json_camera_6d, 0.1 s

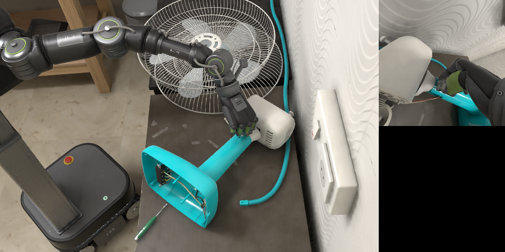R 154 13 1229, 1 64 77, 56 63 -54, 3, tips 12 37 113, 19 63 112, 6 50 62, -12 46 57, -26 44 52. Camera 1102, -13 -60 -79
{"arm": {"position": [0.154, 0.013, 1.229], "rotation": [0.827, -0.435, 0.357, 0.563, 0.630, -0.536], "gripper": 0.003, "thumb": [0.012, 0.037, 0.113], "index": [0.019, 0.063, 0.112], "middle": [0.006, 0.050, 0.062], "ring": [-0.012, 0.046, 0.057], "little": [-0.026, 0.044, 0.052]}}

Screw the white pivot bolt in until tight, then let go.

{"arm": {"position": [0.154, 0.014, 1.228], "rotation": [0.725, -0.531, 0.440, 0.689, 0.550, -0.471], "gripper": 0.004, "thumb": [0.012, 0.036, 0.113], "index": [0.019, 0.063, 0.112], "middle": [0.006, 0.050, 0.063], "ring": [-0.012, 0.046, 0.058], "little": [-0.026, 0.045, 0.053]}}
